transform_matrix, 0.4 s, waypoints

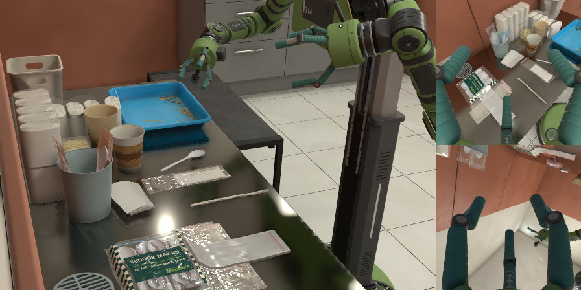R 418 -126 215, 54 81 -22, -61 19 -77, 68. L 398 342 419, 72 -61 -32, -49 -78 37, 102. Camera 924 1292 772, -34 -82 -46, -93 37 3
right matrix: 0.582 -0.611 0.537 0.418 -0.548 0.193 0.814 -0.126 -0.601 -0.768 -0.223 0.215; gripper: 0.068
left matrix: 0.482 -0.494 0.724 0.398 0.112 -0.784 -0.610 0.342 0.869 0.375 -0.323 0.419; gripper: 0.102

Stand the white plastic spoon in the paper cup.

right matrix: 0.133 -0.661 0.739 0.434 -0.309 0.681 0.664 -0.145 -0.942 -0.317 -0.113 0.192; gripper: 0.061
left matrix: 0.482 -0.494 0.724 0.398 0.112 -0.785 -0.610 0.342 0.869 0.375 -0.323 0.419
